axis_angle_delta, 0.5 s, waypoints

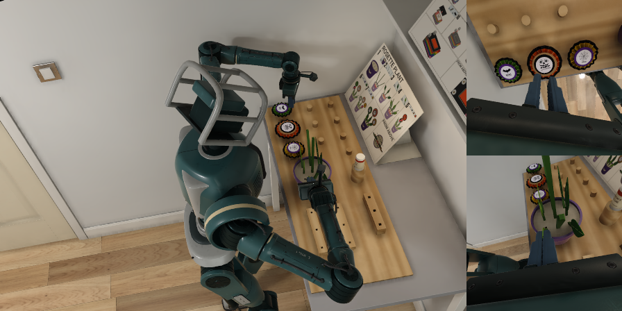R 330 67 190, 4 83 -56, 100 -5 -1, 0. L 352 452 199, 0 0 -100, -43 -90 0, 13. Base. Camera 49 -960 1609, 2 65 -76, 98 -15 -10

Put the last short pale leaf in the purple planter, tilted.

right position: -0.1 0.4 -0.5; rotation: -0.83 -0.24 -0.50 0.1
base: 0.0 0.0 0.0
